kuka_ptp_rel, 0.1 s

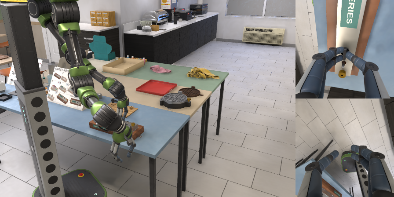R joints 99 22 72 40 -97 87, 70 -739 205, 0 0 -100, -100 4 0, 30, tips 0 -24 146, 12 23 147, -12 23 146. L joints -66 36 31 -37 -72 -77, 350 -259 98, -9 -2 -100, 90 42 -9, 3, tips 0 10 144, 12 -10 147, -12 -10 146. Torso joints 817. Base. Camera -406 -1579 902, 54 74 -40, 80 -60 -2

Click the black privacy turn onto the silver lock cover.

R: GRIP(30.3)
L: GRIP(3.1)
L: SET_thumb({thumb_x 0.0, thumb_y 14.8, thumb_z 5.7})
L: SET_index({index_x 0.0, index_y -13.7, index_z 5.4})
L: SET_middle({middle_x 0.0, middle_y -13.8, middle_z 5.2})
